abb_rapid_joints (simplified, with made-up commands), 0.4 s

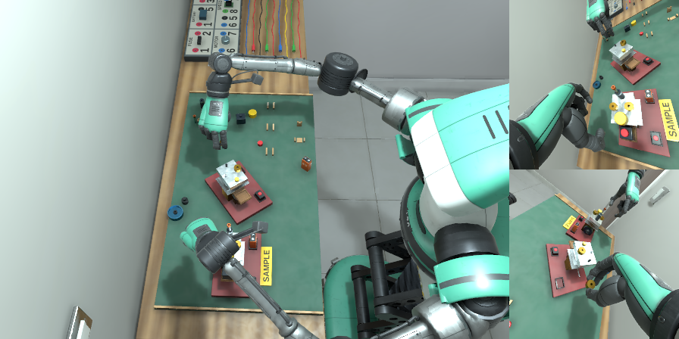R joints 98 45 -72 59 115 -89 -66, 599 -262 156, 1 0 -100, 12 99 0, 11, tips 14 32 124, 25 59 126, 6 57 125, -10 43 56, -22 41 51. L joints 88 29 -53 77 83 -82 -18, 606 75 183, 0 0 -100, -50 87 0, 38, tips 15 -10 114, 15 -83 115, 6 -43 74, -10 -41 66, -22 -39 60. Torso joints 216. Base. Camera 488 522 1157, 2 -57 -82, -100 -2 0
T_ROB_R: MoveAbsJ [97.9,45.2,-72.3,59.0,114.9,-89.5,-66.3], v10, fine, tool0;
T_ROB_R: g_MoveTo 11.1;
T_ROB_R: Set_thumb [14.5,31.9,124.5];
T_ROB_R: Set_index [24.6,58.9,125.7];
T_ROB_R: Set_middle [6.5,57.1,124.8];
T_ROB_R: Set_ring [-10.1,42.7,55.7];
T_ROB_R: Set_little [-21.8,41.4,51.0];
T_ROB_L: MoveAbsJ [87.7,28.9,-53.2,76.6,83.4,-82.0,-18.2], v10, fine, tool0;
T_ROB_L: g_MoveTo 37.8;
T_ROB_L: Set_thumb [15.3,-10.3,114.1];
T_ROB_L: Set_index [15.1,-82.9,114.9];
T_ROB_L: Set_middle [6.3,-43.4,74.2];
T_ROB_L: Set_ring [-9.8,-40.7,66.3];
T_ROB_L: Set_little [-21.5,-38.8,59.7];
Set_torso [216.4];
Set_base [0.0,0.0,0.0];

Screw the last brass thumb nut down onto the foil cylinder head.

T_ROB_R: MoveAbsJ [101.3,31.1,-73.3,49.4,117.3,-101.3,-80.9], v200, fine, tool0;
T_ROB_R: g_MoveTo 0.0;
T_ROB_R: Set_thumb [16.3,43.0,121.5];
T_ROB_R: Set_index [22.5,50.1,122.7];
T_ROB_R: Set_middle [6.6,54.3,123.7];
T_ROB_R: Set_ring [-10.5,42.2,55.8];
T_ROB_R: Set_little [-21.4,41.4,51.0];
T_ROB_L: MoveAbsJ [87.5,28.9,-53.2,76.6,83.4,-81.9,-18.2], v10, fine, tool0;
T_ROB_L: g_MoveTo 37.9;
T_ROB_L: Set_index [15.1,-82.5,115.0];
T_ROB_L: Set_middle [6.3,-43.6,73.6];
T_ROB_L: Set_ring [-9.8,-40.8,66.3];
T_ROB_L: Set_little [-21.3,-38.8,59.7];
Set_torso [217.4];
